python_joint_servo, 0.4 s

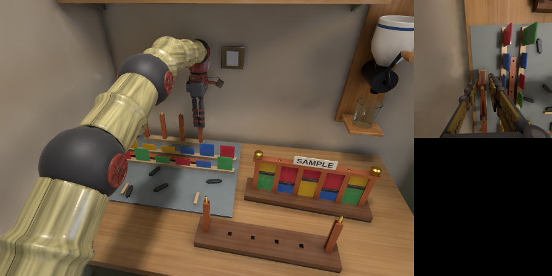R joints -28 61 8 34 0 77 -93, 771 393 955, -1 0 -100, -86 -51 1, 29. Torso joints 212. Base. Camera 119 -228 1490, 61 55 -57, 66 -75 -2
arm.servo_j([-0.484, 1.067, 0.131, 0.602, 0.007, 1.340, -1.625])
arm.gripper.move(0.029)
torso.move(0.212)
base.move(0.000, 0.000, 0.000)

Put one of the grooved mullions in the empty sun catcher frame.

arm.servo_j([-0.485, 1.062, 0.141, 0.611, 0.007, 1.323, -1.624])
arm.gripper.move(0.009)
